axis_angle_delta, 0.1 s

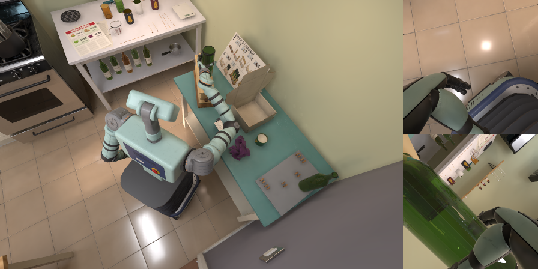R 637 67 1187, 100 -5 0, 5 100 0, 69, tips 14 -7 104, 18 75 105, 4 75 106. L 33 268 468, 15 -77 -62, -1 -63 78, 81, tips 13 10 103, 18 -89 104, 3 -90 105. Base. Camera -186 -341 2036, 39 19 -90, 51 -86 4

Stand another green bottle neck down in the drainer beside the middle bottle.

right position: -0.1 0.0 -3.8; rotation: -0.40 0.92 -0.02 0.1; gripper: 5.4; thumb: -0.1 3.3 0.2; index: -0.1 -2.8 -0.3; middle: 0.0 -1.3 -0.1
left position: 0.0 0.0 0.0; rotation: 0.90 -0.44 0.09 0.1; thumb: 0.0 0.0 0.0; index: 0.0 0.0 0.0; middle: 0.0 0.0 0.0
base: 0.0 0.0 0.0
